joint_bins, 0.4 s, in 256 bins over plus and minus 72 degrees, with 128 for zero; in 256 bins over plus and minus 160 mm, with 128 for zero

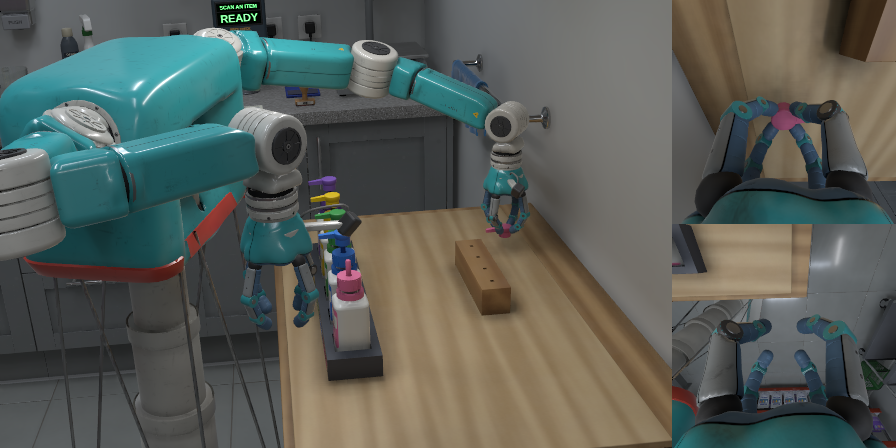R joints 60 91 -51 132 -81 88 -5, 331 -349 241, 1 0 -100, -49 -87 -1, 41, tips 0 -27 123, 28 0 123, 0 27 123, -28 0 123. L joints 69 49 -81 54 -87 72 -100, 577 377 59, 1 -1 -100, -48 -88 0, 21, tips 0 17 122, 18 0 121, 0 -17 122, -17 0 122. Torso joints 532. Base. Camera 609 -1228 730, -21 90 -38, 98 21 -5

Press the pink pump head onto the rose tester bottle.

128 128 128 128 128 128 128 84 128 128 128 128 128 128 128 128 128 128 128 128 139 132 129 155 127 137 154 13 128 128 128 128 128 128 128 128 128 128 128 128 128 128 128 128
